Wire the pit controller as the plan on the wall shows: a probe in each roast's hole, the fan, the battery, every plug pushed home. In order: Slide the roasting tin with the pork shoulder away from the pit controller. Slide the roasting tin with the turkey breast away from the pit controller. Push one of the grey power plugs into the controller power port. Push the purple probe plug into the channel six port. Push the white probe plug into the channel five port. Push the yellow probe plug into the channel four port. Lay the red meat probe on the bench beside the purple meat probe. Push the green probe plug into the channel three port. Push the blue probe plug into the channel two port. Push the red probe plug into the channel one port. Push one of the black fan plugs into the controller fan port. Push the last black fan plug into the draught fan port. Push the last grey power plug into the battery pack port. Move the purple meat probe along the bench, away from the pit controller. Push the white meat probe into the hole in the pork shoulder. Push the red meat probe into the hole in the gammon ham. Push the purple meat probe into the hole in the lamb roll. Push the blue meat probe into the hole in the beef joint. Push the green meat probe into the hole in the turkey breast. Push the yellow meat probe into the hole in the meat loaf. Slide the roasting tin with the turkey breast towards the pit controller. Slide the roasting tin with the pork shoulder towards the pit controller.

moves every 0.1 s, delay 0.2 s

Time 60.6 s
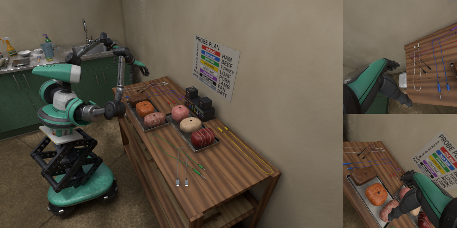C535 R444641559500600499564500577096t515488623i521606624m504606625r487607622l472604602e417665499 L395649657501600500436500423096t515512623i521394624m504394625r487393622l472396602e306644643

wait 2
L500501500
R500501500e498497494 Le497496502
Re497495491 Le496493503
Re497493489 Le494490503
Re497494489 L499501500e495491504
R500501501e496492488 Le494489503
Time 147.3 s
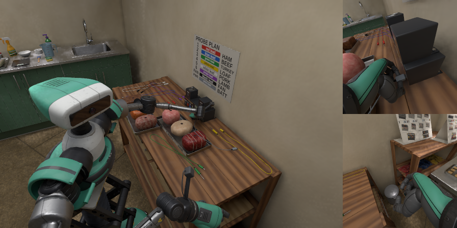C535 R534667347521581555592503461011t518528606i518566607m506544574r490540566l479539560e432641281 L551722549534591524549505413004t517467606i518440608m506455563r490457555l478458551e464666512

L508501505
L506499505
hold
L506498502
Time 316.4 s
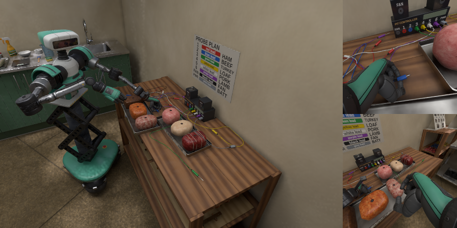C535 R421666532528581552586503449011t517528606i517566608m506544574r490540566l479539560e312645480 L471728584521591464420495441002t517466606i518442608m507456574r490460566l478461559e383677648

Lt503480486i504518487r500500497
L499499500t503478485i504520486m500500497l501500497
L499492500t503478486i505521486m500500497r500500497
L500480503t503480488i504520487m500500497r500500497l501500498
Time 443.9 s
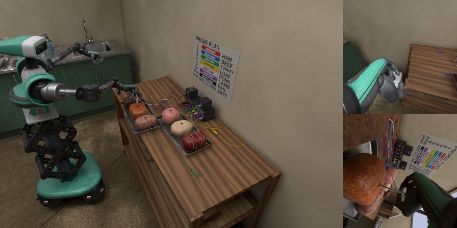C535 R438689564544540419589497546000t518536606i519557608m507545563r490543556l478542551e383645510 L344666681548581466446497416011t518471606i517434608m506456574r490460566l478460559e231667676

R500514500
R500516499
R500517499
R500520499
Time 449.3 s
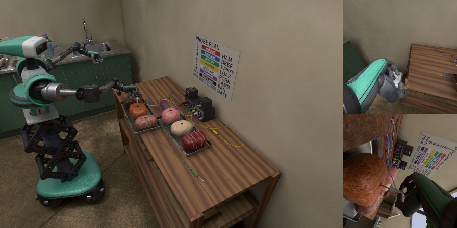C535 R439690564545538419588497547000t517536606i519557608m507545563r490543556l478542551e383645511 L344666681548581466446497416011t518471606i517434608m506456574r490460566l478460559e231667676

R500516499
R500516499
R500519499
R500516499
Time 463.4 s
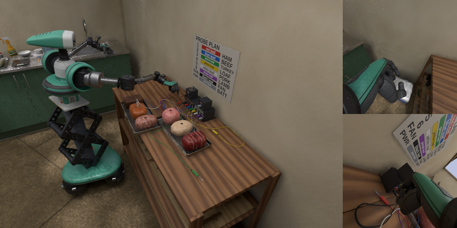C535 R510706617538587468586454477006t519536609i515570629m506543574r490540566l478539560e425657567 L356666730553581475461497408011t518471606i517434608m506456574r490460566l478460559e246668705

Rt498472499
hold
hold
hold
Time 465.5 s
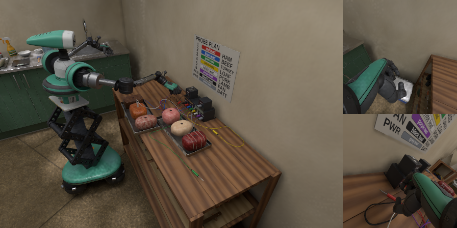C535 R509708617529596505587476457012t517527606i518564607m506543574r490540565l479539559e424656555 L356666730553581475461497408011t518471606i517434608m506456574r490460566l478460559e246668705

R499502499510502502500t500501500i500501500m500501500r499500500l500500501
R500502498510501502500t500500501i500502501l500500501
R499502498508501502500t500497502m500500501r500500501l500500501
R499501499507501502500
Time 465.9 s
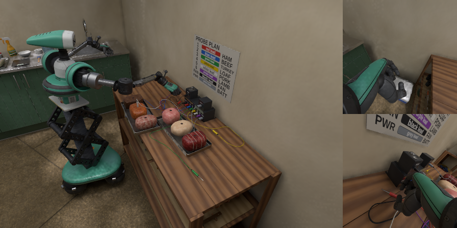C535 R509709617526595518587485452010t517529606i518564607m506544574r490540566l479539560e424656551 L356666730553581475461497408011t518471606i517434608m506456574r490460566l478460559e246668705

R500500500506501501500
R500502499504500501500
R501511499502500500500
R502521498501500500500
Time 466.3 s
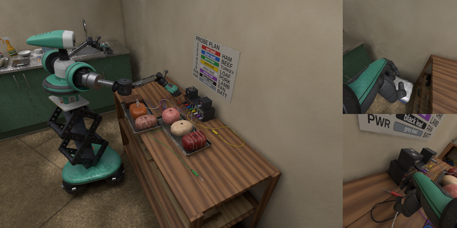C535 R509710617525594525586491450011t517529607i518566608m506543574r490540566l479539560e423656549 L356666730553581475461497408011t518471606i517434608m506456574r490460566l478460559e246668705

R502525498
R502521499
R501513499
hold
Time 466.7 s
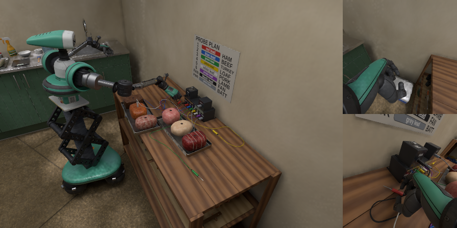C535 R510718616524593526586491450011t517529607i518566608m506543574r490540566l479539560e423658551 L356666730553581475462497408011t518471606i517434608m506456574r490460566l478460559e246668705

hold
hold
R507501496500501501500
R513503492500502501500
R514508491500503501500
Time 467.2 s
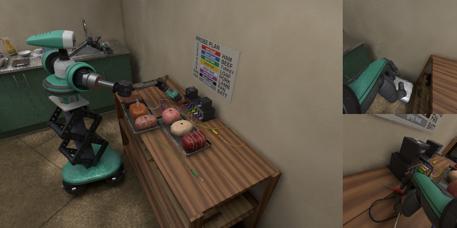C535 R510720616524593526586491450011t517529607i518566608m506543574r490540566l479539560e423659551 L356666730553581475461497408011t518471606i517434608m506456574r490460566l478460559e246668705

R510512493500502501500
R505514496
R501513499
R499512501
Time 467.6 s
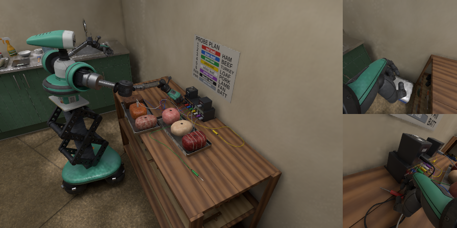C535 R515723613523594525585493447011t517529607i518566608m506543574r490540566l479539560e423661554 L356666730553581475462497408011t518471606i517434608m506456574r490460566l478460559e246668705

R498511501
Rt500499500
hold
Ri499500500
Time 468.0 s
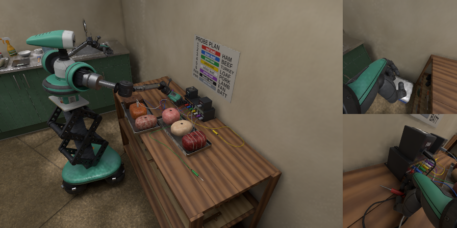C535 R514727613524594525585492448010t517529606i518566608m506543574r490540566l479539560e423662555 L356666730554581475462497408011t518471606i517434608m506456574r490460566l478460559e246668705

hold
R500503500501501501500
R501497500501503501500r500500499
R501492500501506500500
R502491501501510500500e502495510
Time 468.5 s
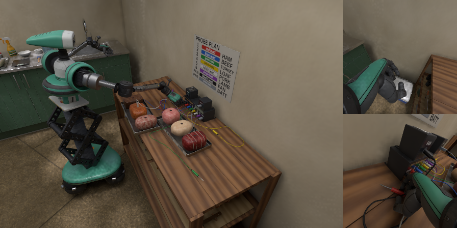C535 R514727613524594525584493447011t518528606i517566608m506543574r490540566l479539560e423662556 L356666730553581475462497408011t518471606i517434608m506456574r490460566l478460559e246668705

R502493503501513500500
R503496503500516500500
R503500503500517500500
R503501504500515500500
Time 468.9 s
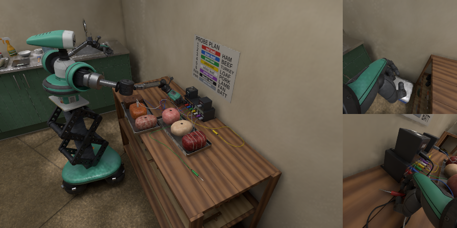C535 R516724613528594521574493433011t517528606i517566608m506543574r490540566l478539560e424661562 L356666730553581475462497408011t518471606i517434608m506456574r490460566l478460559e246667705

R502503503500512500500
R499507502
R497512501
Rr500500501
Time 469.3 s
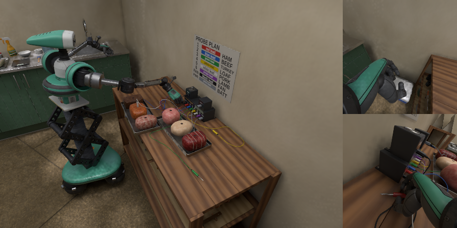C535 R516726615531594516562493422011t517528606i517566608m506543574r490540566l478539560e423663571 L356666730553581475462497408011t518471606i517434608m506456574r490460566l478460559e246667705

R499505500
hold
hold
hold
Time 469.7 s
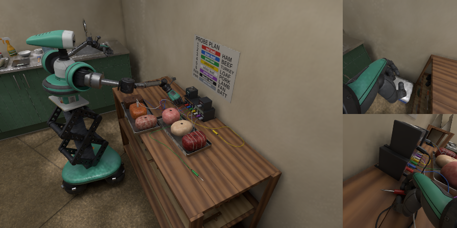C535 R516728615531594516562493422010t518529606i517566608m506543574r490540567l478539560e423664572 L356666730553581475462497408011t518471606i517434608m506456574r490460566l478460559e246667705

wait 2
Rr500500499
hold
Ri500499500
Rt500504501i501495500
hold
Ri501495500
Rt499503500i500495500
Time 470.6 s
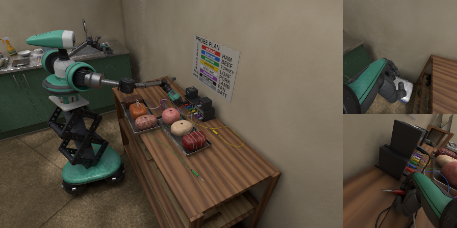C535 R516728615531594516562493422008t518530606i518563608m506543574r490540566l478539560e423664572 L356666730553581475461497408011t518471606i517434608m506456574r490460566l478460559e246668705

Ri500495500
Rt499500499i500498499
Rt501511494i503488493m500500498r500500498l500500498
Rt502521488i504480486m500500497r500500497l501500497
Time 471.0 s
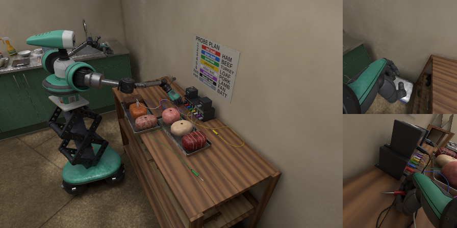C535 R516728615531594516562493422004t518532607i518559609m506543574r490540566l478539560e423664572 L356666730553581475462497408011t518471606i517434608m506456574r490460566l478460559e246668705

Rt503525485i505477484m500500497
R500502500t503525485i503480486m500500497r500500497l501501497
R500498502i504480486m500500497r500500497
R501492506500501500500m500500497l501500498
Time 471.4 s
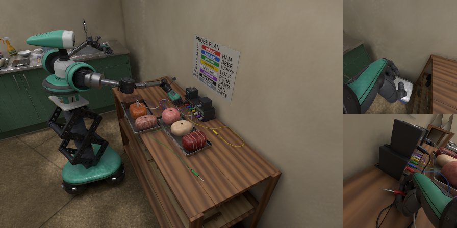C535 R516728615531594516562493422000t518534605i519555606m506543571r490540563l479539557e423664572 L356666730553581475461497408011t518471606i517434608m506456574r490460566l478460559e246668705

R504483515i505479485m500500497r500500497l500500498
R506475524t502520488i504481488m500500497l500500498
R506472527t501516491i503484491m500500497r500501497l500500498
R504474524t501512494i503488494m500500497r500501497l500501498
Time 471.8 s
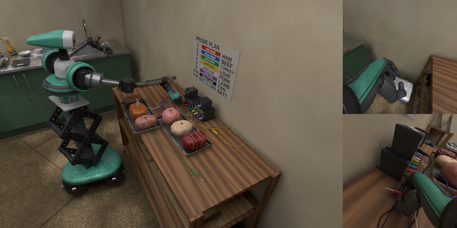C535 R517724619531594516561494421000t518535606i519556607m506543567r490540560l479540554e422662578 L356666730553581475462497408011t518471606i517434608m506456574r490460566l478460559e246668705

R503482515m500500497l500501498
R501491506m500501498r500501498
hold
Rm500502499r499501499l500501499
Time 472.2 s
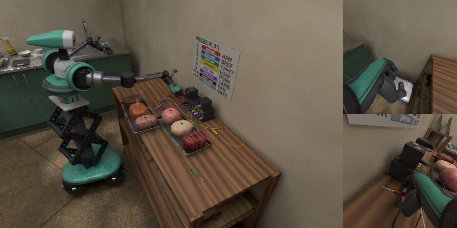C535 R518715627531594516561493421000t518534607i518556608m506543563r490541557l478541552e421659587 L356666730553581475462497408011t518471606i517434608m506456574r490460566l478460559e246667705

hold
hold
R499491502502499498500
R498482503505497496500
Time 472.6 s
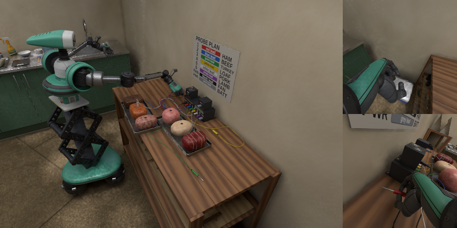C535 R519715627531594516561493421001t518534607i518556608m506545562r490542556l478542551e421659587 L356666730553581475461497408011t518471606i517434608m506456574r490460566l478460559e246668705

R497474503508496494500
R495472502509496494500t501514492i503487492m500500501r500501500e508490462
R495470502509496494500t501517490i503485490e506489466
R496471503509495493500t502519488i504482488e503491469
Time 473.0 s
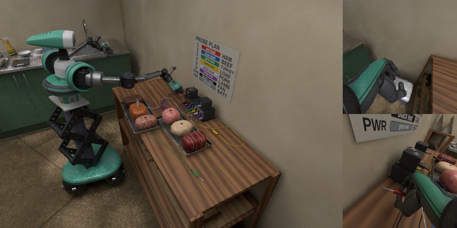C535 R518707628536590524564495423001t518534607i519556608m506546562r490542556l478542551e424657574 L356666730553581475461497408011t518471606i517434608m506456574r490460566l478460559e246668705

R497470503509495493500t502519489i504483489
R497470502510495493500t501514492i502487492m500500499r500501499
R497470501510495494500t501513493i503488493
R497471501509495494500i502488493
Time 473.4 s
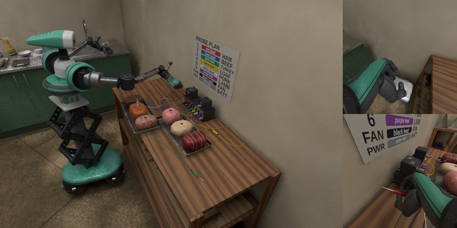C535 R517695630542582537568498427001t518534607i519556608m506546563r490543556l478542551e425654562 L356666730553581475461497408011t518471606i517434608m506456574r490460566l478460559e246667705

R498474501508496494500
R498480501506497495500m500500501
R499488501504498497500
hold
